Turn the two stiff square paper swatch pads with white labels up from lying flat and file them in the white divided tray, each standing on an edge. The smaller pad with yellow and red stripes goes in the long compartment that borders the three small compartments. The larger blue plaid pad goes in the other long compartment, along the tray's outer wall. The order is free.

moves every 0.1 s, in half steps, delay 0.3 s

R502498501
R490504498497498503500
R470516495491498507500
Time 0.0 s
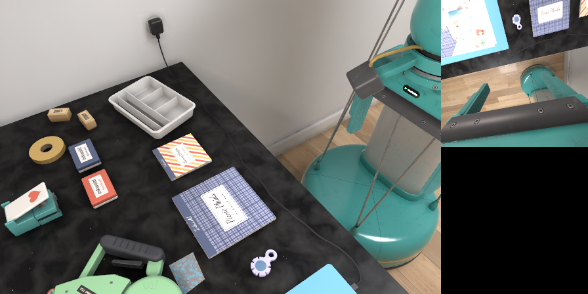C548 R557587320500600500448500585110e557526375

R440534495483496511500
R413550494477492515500
R420544497478494513500
R453526500486496510500
R480512503494498506500
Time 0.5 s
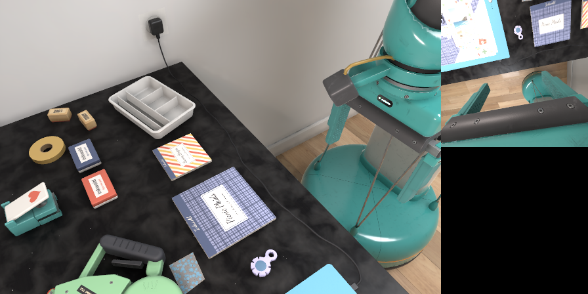C548 R547592319494600492446504584110e555529378

R486510503496500505500
R485510505497500503500
R486508503495498502500
R490506498495496502500
R492506497496496505500
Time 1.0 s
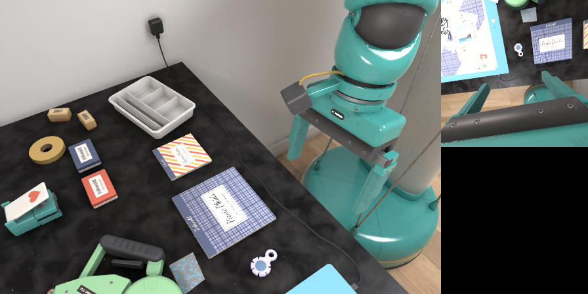C548 R537598319488598483443507582110e550534385

R487506502496500505500
R483506505495500502500
R484506503495500502500
R485510505
R485512505497502503500e546608485
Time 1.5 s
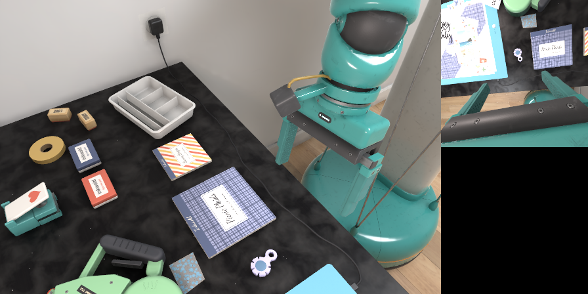C548 R533600320485597479442508581110e548535388

R485514507497500503500e541584487
R481520510498502506500e535562491
R472522513495502507500e532556495
R464524517495500509500e534556500
R458528521493500508500e528554506
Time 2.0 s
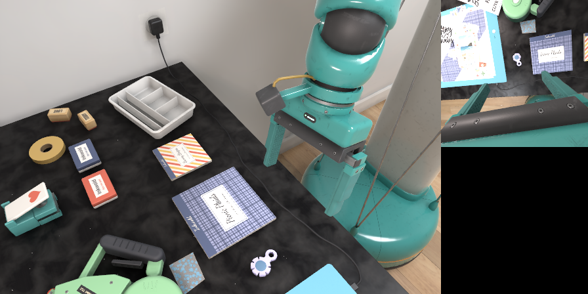C548 R528603321484596476441510580110e553553387

R458526521494498511500e524546504
R454528526493500512500e529550502
R443540539493500514500e531560509
R427546554490502516500e525572513
R420550569491504518500e519578518
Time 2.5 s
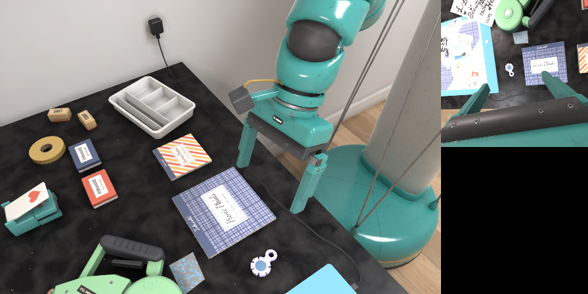C548 R519608325478593470440511579110e560566388

R422552580493506519500e513578524
R423550589495506519500
R423546593497508520500
R428548599499510519500
R428546604499510519500
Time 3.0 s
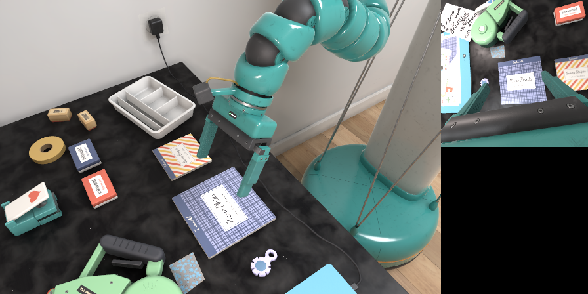C548 R499621342464586463441509580110e565584393

R437542596498508516500
R446534585499508515500
R461524560500506511500
R480512531500504506500
R493504512
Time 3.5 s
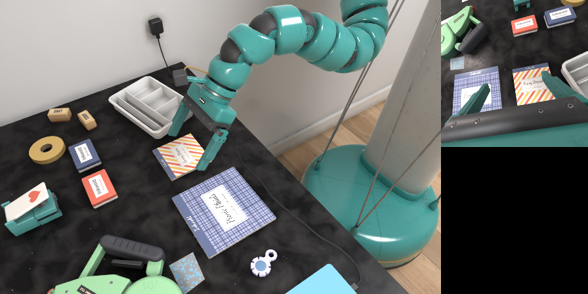C548 R480633368449579465446502584110e564600404

hold
hold
hold
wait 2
R504498499
hold
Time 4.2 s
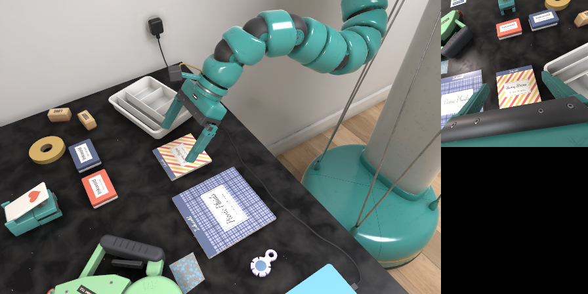C548 R476636375445577466448500585110e562604409

hold
R503518497
R501536496
R501538498
R502528501
R504522501
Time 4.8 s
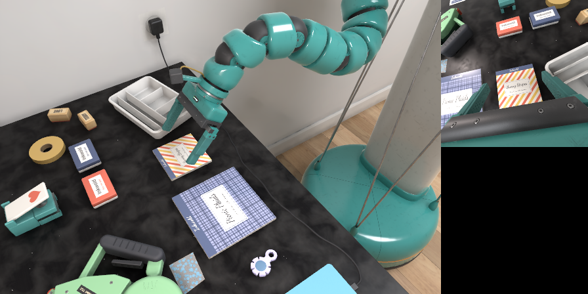C548 R476639374445577466448500585110e563605409

R503516499
hold
hold
R502498501502500501478
hold
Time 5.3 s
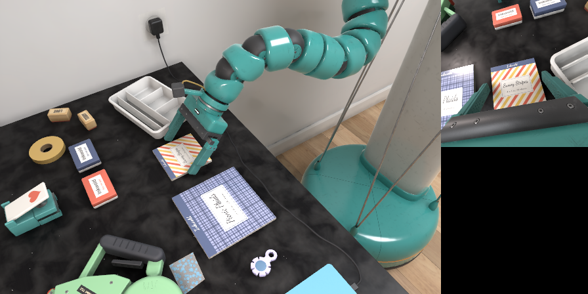C548 R476646374445577466448500585110e563609411

hold
hold
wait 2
R503494499
R503484499e503484499
R503470499e503468499
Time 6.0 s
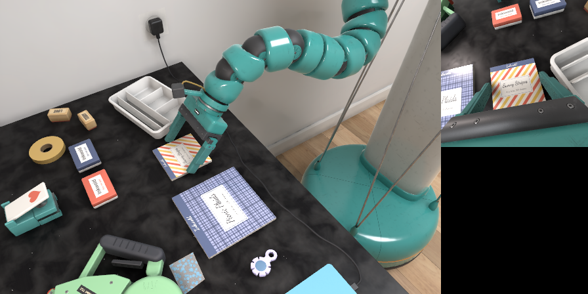C548 R476646374445577467448500585101e563609411

R503456499e500456500
R502446501e498450499
R502440501e499448497
R503448499e499454497
R503456499e500458500
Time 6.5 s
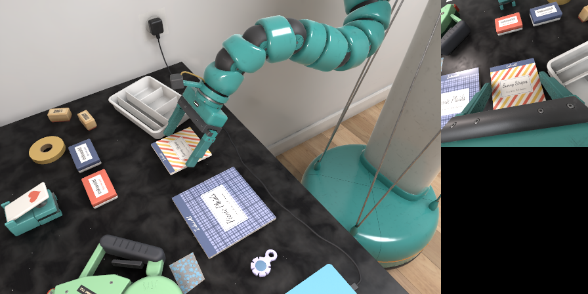C548 R476639374445577467448500585101e564603411

R503456499e500458500
R502456501e500458500
R502460501e500460500
R502460501e499462502
R503458499e499460502
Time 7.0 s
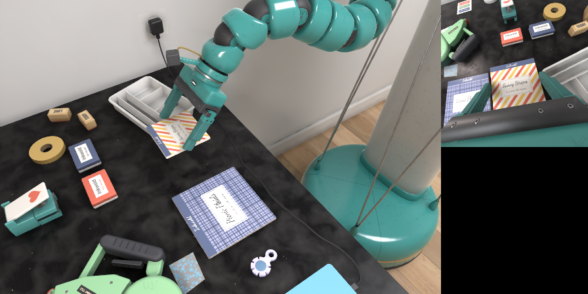C548 R476626374445577467448500585101e563591410

R503460499e501458503
R504468499e501464503
R503482499e501480503
Re499496502
hold
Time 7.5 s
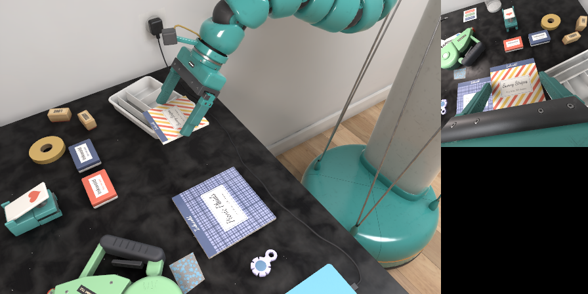C548 R476616374445577467448500585101e563580411

R502496501
hold
hold
R497496508486514493500
R491496520472532483500
R483498530458548474500
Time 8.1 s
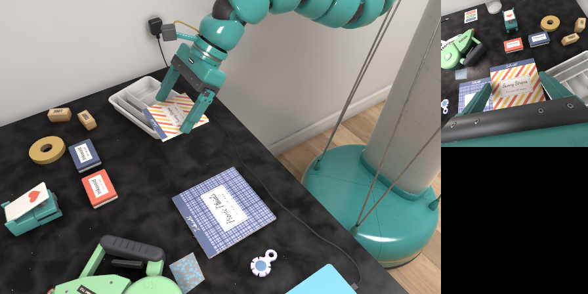C548 R476615374445577467448500585101e563578411

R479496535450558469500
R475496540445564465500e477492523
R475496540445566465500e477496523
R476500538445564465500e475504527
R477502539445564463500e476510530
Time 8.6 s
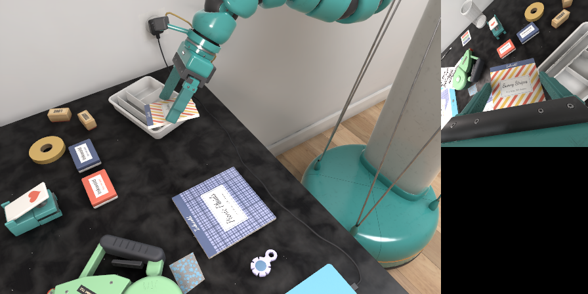C548 R473615380447576462480532593101e561576414

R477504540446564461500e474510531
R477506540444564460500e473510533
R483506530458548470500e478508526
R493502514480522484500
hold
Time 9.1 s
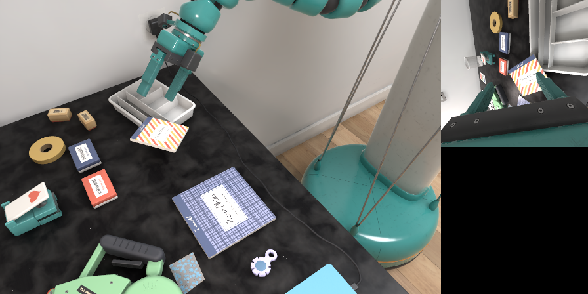C548 R466615391447573456546568557088e555577421

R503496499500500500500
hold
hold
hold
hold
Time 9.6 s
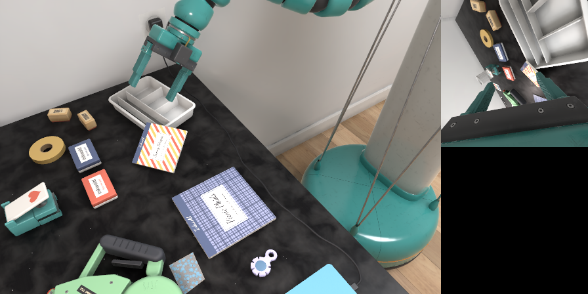C548 R463616395448572454566568532088e552577424

R503504492508480507522
R504510482520458516500
R506514477529438521500
R508516473533426525500
R506516472535420528500
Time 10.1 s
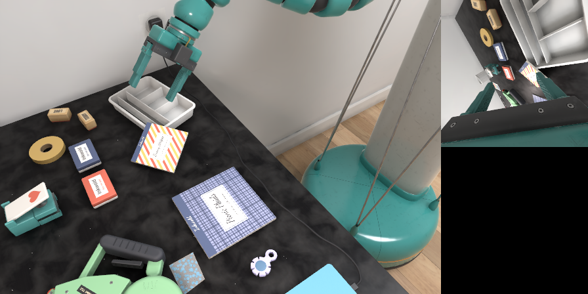C548 R463617394449572452563569537088e551578425

R506516472537418528500
R510520472537418528500
R508516473536418530500
R507520475537418528500
R506520477537418528500
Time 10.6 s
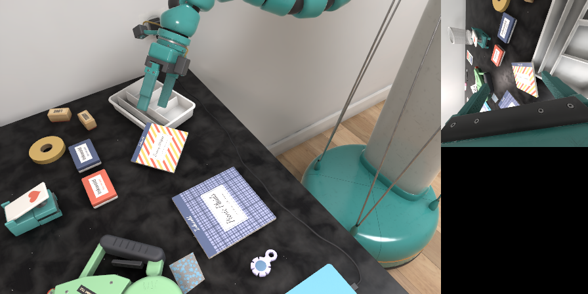C548 R464622387466578447507558581110e540581431

R504518478537420528500
R504518476537420528500
R504514478535426528500
R504514482530434524500
R503506486522452516500
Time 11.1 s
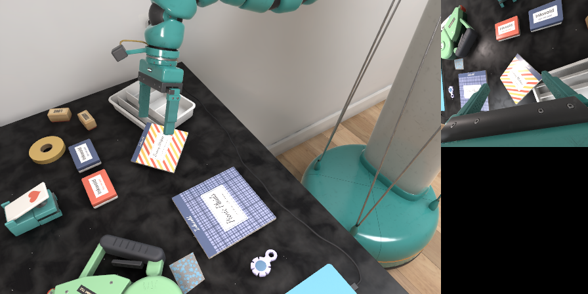C548 R465628380482588456434523572110e527577430

R503506492515470512500
R501500498508486507500
hold
R501496498500500500500
hold
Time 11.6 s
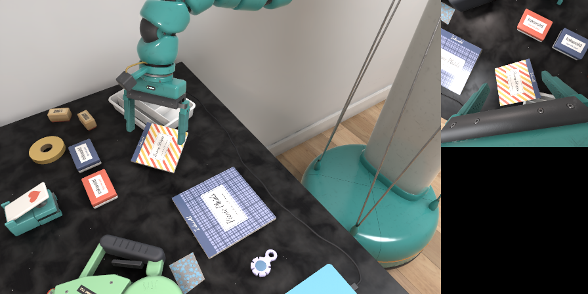C548 R465632376485594469405495531110e523573423

R503498499
R504506501499500502500
R507520505496498505500
R506530506495498507500
R507532505496498505500
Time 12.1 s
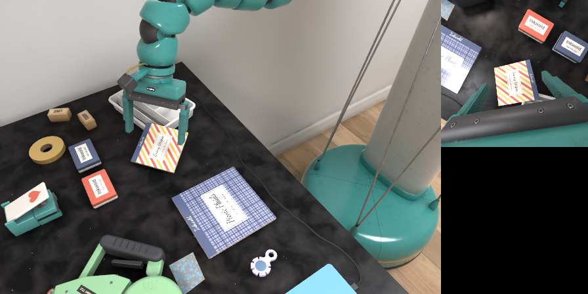C548 R465632376485594470404494529110e523573423

R504530499497498503500
R501526496
R499518496
R499510496
R501506496
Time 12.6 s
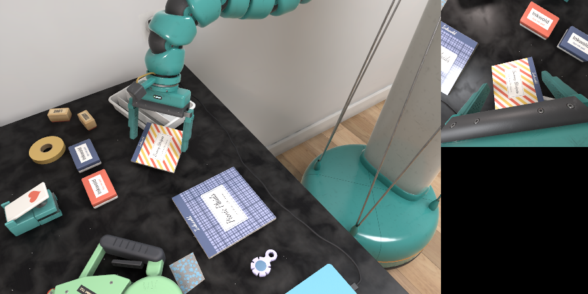C548 R466639377482593467404491527110e526578425

hold
hold
R503498499500500500478
hold
hold
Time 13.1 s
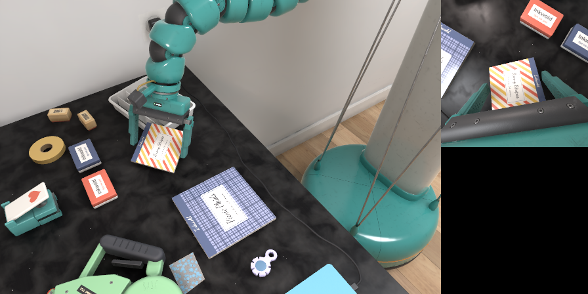C548 R465642376482593467404491527110e525579425

hold
hold
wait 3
R502474501500502500500
R501450503496508499500
R499440508489528490500
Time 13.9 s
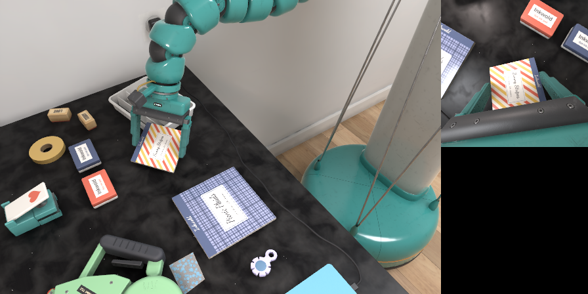C548 R465642376482593467404491527101e525579425

R496440516482548481500
R491450520475564474500
R489460526472574471500
R490468528470578470500
R490470528469580469500e515500518
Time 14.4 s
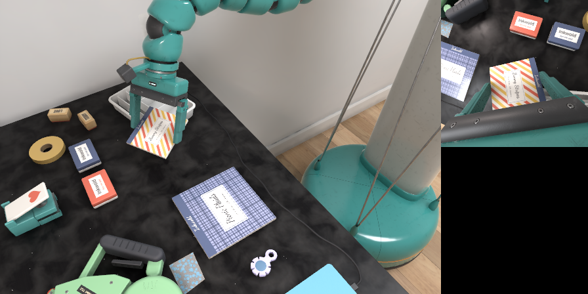C548 R465630378482591462414503551101e526577427

R487470529469580469500
R488470528469578469500
R490476528469576468500
R490480528467576467500
R489486530468574465500
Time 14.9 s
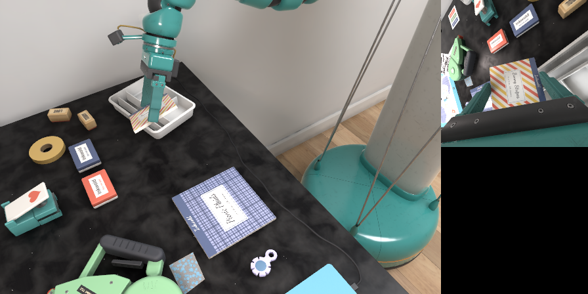C548 R461622386475585453473541587101e529577432

R490490528466574464500
R492494529462572463500
R492498529461570462500
R492504529461570460500
R489508530459568460500
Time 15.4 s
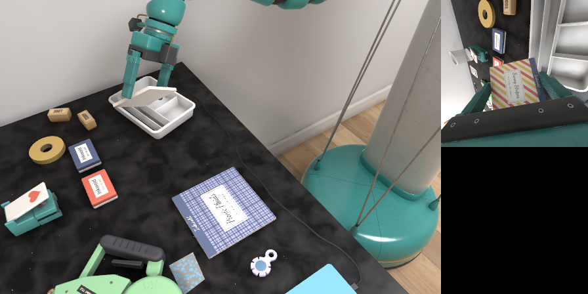C548 R458618394467579448546562563101e533577434

R490510528457568461500
R491512531457568461500
R491512531457566461500
R488510532456566463500e512514513
R492512529458564463500e514518509
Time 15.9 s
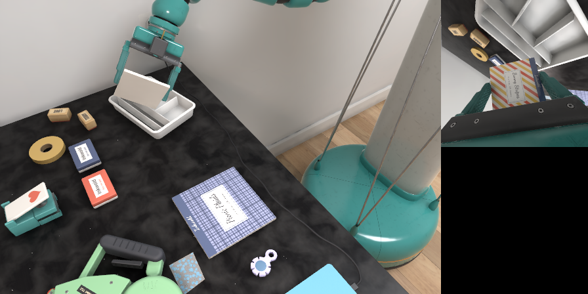C548 R455621402459571443588547496101e536578438

R492512527464558465500e514520507
R493506519475540476500
R497502509485522488500
R501500503495510496500
hold
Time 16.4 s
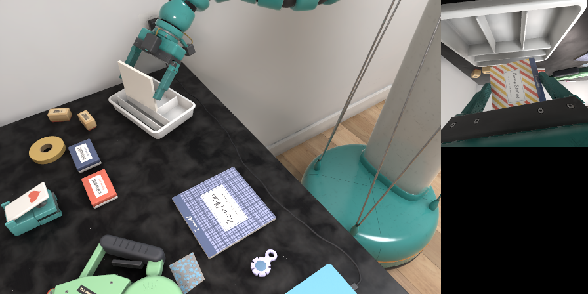C548 R452624409449565443577506437101e540582440

R503496499500500500500
hold
hold
R502512501
R502526501
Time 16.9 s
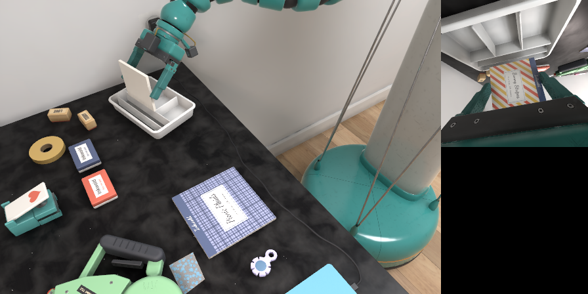C548 R452625410448565444573500432101e541582440

R502532501
R504530499
R504528499
R504522499
R502516501
